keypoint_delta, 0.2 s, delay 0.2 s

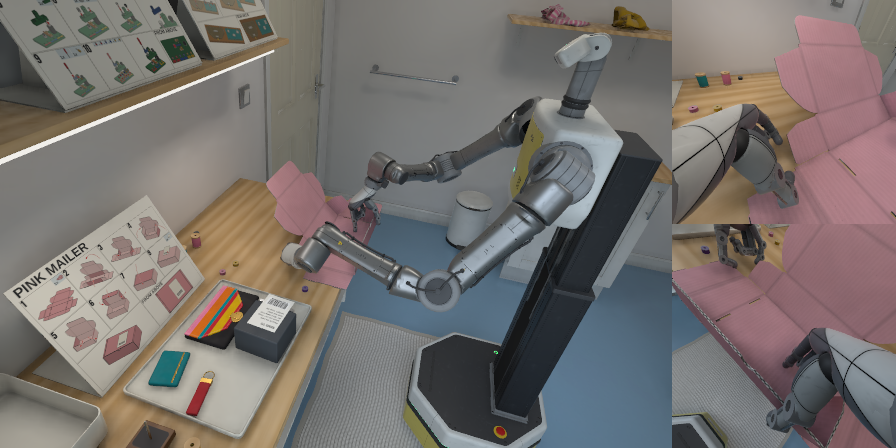R 167 818 1247, 33 93 -17, -94 33 -4, 50, tips 11 4 133, 16 91 139, 7 49 68, -11 46 61. L -43 830 1038, 31 79 54, 87 -1 -49, 28, tips 15 -20 122, 16 -81 124, 7 -47 80, -11 -43 71. Base. Camera 851, 4 55 83, 100 -7 0

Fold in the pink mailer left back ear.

R498515501495499500529493500t500513500i500503499m500500500r500500500 L529491519511499489510495504t500500500i499499500m500499500r500500499 B500500500
